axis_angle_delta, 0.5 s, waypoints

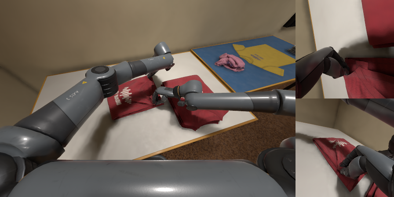R 443 -47 40, -12 38 -92, 61 75 24, 0, tips 15 37 124, 24 52 125, 6 51 126, -13 48 121. L 664 -10 41, -20 61 -77, -78 38 50, 0, tips 15 -40 124, 23 -47 124, 6 -53 125, -13 -49 121. Base. Head 0 55. Camera 122 0 534, 57 0 -82, 0 -100 0

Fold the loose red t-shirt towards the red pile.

right position: 0.0 0.0 0.0; gripper: 3.7; thumb: 0.2 -1.7 0.0; index: 0.2 2.2 -0.1; middle: 0.0 2.2 -0.2; ring: -0.2 2.4 0.0
left position: 0.0 0.0 0.0; gripper: 3.6; thumb: 0.1 1.9 0.0; index: 0.2 -2.5 0.1; middle: 0.0 -2.0 0.0; ring: -0.2 -2.4 0.0
base: 0.0 0.0 0.0
